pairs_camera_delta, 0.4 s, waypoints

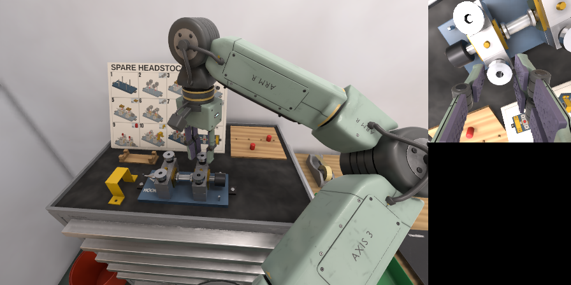R -31 27 424, 0 79 61, -86 -31 41, 35. Base. Camera 1348, 0 -80 -61

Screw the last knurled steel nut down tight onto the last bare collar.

position x=+0 y=+0 z=+0 rotation rx=+0.0 ry=-41.5 rz=-31.7 | base forward=+0 left=+0 turn_left=+0.0
